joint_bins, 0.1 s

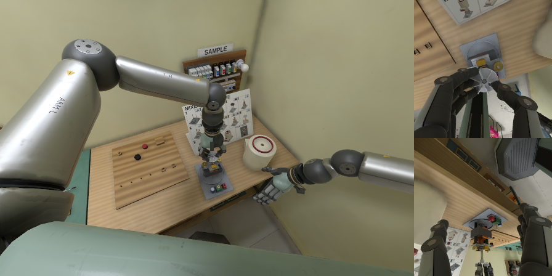R joints 91 70 -123 125 -37 -4 -29, 399 -207 947, 11 46 -88, -97 25 1, 126, tips 0 -76 145, 23 74 147, 0 74 147, -23 74 146. L joints 102 13 -114 99 -67 11 -91, 483 27 1013, -5 -1 -100, 7 -100 1, 32, tips 0 25 144, 23 -16 146, 0 -25 146, -23 -17 146. Torso joints 851. Base. Head 7 51. Camera 130 7 1572, 62 7 -78, 11 -99 0

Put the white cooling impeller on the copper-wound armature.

128 128 128 128 128 128 128 255 128 128 128 128 128 128 128 128 128 128 128 128 128 128 128 128 128 128 128 35 128 128 128 128 128 128 128 128 128 128 128 128 128 128 128 128 128 128
